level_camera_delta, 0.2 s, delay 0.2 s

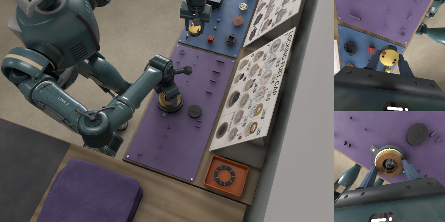R -31 1132 650, 9 99 6, 49 1 -87, 71. L 72 1086 925, -1 100 1, -97 -1 24, 48. Base. Camera 1182, -3 89 46, 100 3 0

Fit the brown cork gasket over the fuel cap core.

R499504498500500500485 L500499500500500500490
